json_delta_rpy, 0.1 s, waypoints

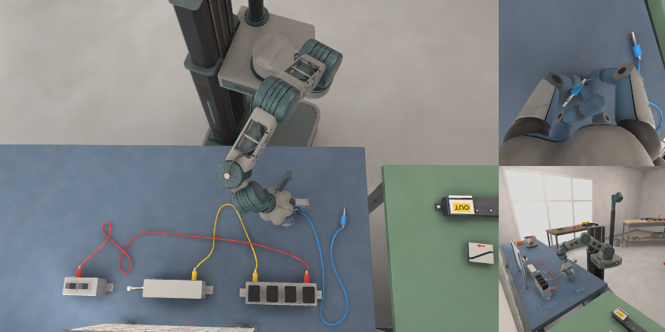R 282 -456 20, 43 21 -88, 47 -88 2, 7, tips 0 -16 159, 37 0 158, 0 10 159, 24 0 99. Base. Camera 306 -721 1292, -15 27 -95, 94 35 -5

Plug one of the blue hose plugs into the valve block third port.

{"arm": {"position": {"x": -13.2, "y": -1.5, "z": -3.2}, "rotation": {"roll": 0.3, "pitch": 1.1, "yaw": 9.0}, "grip": 0.00, "thumb": {"thumb_x": 0.0, "thumb_y": 1.0, "thumb_z": -0.2}, "index": {"index_x": 0.1, "index_y": 0.0, "index_z": -0.1}, "middle": {"middle_x": 1.0, "middle_y": -7.8, "middle_z": -3.7}, "ring": {"ring_x": 0.0, "ring_y": 0.0, "ring_z": 0.8}}}
